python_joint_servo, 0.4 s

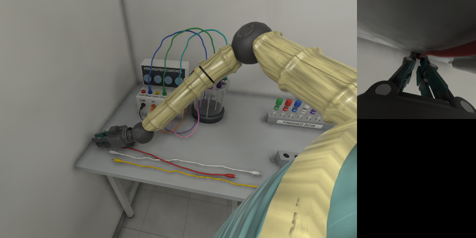R joints 95 3 49 95 -33 29 139, 731 333 30, 41 83 -36, -90 44 0, 12. Torso joints 659. Base. Camera 134 133 602, 73 -20 -66, -27 -96 -1
arm.servo_j([1.659, 0.052, 0.851, 1.652, -0.568, 0.507, 2.417])
arm.gripper.move(0.012)
torso.move(0.659)
base.move(0.000, 0.000, 0.000)

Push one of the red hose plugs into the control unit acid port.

arm.servo_j([1.743, 0.054, 0.836, 1.696, -0.521, 0.464, 2.393])
arm.gripper.move(0.000)
